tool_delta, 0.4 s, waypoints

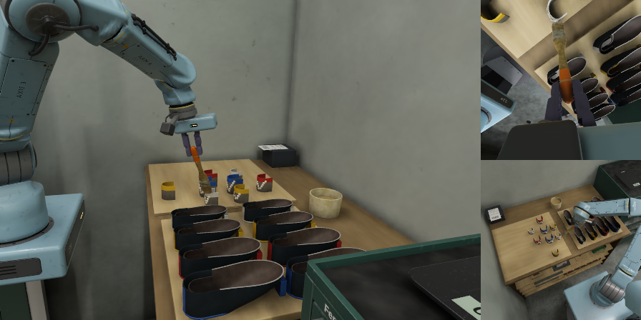R -120 216 815, 18 98 6, 98 -18 -5, 16. Camera 416, 1 28 96, 100 -3 0

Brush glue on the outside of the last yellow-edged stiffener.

R493503479501500500484
